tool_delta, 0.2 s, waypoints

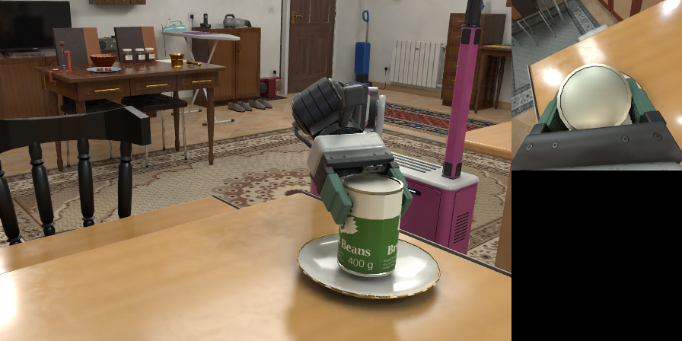R 147 241 633, 27 50 -83, -95 0 -31, 73. Camera 433, 0 30 95, 100 -1 0

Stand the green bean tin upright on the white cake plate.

R496500501500500500490
